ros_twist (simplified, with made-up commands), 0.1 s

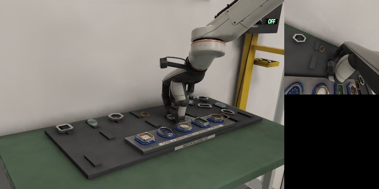R 580 404 21, 0 0 -100, 100 1 0, 10, tips 24 44 155, 25 88 156, 9 61 97, -14 57 87, -30 57 78. Base. Camera -233 758 370, 91 -28 -30, -28 -96 5

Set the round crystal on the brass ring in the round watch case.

twist: {linear: {x: 0.000, y: 0.000, z: 0.000}, angular: {x: 0.00, y: 0.00, z: 0.00}}
gripper: {position: 0.000}
thumb: {thumb_x: 0.000, thumb_y: 0.000, thumb_z: 0.000}
index: {index_x: 0.000, index_y: 0.000, index_z: 0.000}
middle: {middle_x: 0.000, middle_y: 0.000, middle_z: -0.017}
ring: {ring_x: -0.004, ring_y: 0.005, ring_z: -0.014}
little: {little_x: -0.008, little_y: 0.009, little_z: -0.017}
cmd_vel: {linear: {x: 0.000, y: 0.000}, angular: {z: 0.00}}
